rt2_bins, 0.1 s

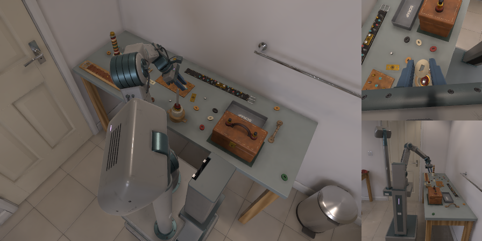R 233 -390 266, -56 -28 -78, -45 89 0, 28. Base. Camera -203 275 1118, 31 -47 -82, -81 -59 3

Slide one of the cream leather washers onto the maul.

0 133 131 126 128 128 128 213 128 128 128
